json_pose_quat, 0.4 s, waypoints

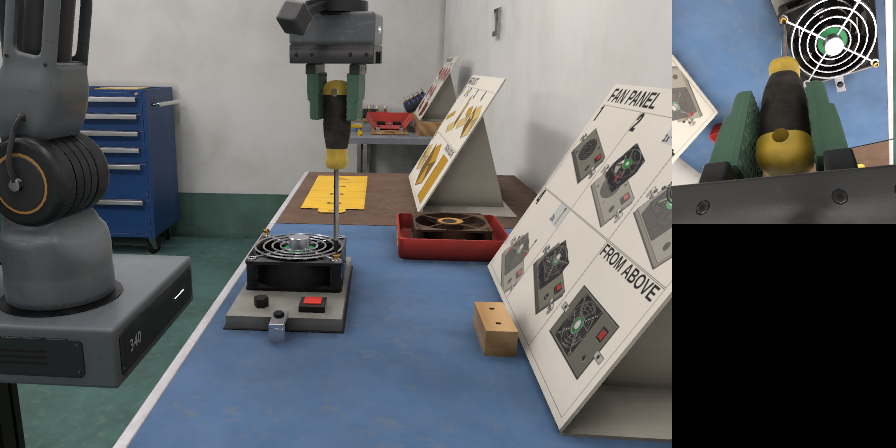R 442 -49 239, 0 1 -100, -99 16 0, 31. Base. Camera 503 -768 288, -8 97 -25, 100 9 1
{"arm": {"position": [0.442, -0.049, 0.239], "rotation": [0.004, -0.649, 0.761, 0.002], "gripper": 0.031}, "base": [0.000, 0.000, 0.000]}

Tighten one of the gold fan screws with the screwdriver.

{"arm": {"position": [0.443, -0.048, 0.240], "rotation": [0.003, -0.869, 0.494, 0.003], "gripper": 0.022}}
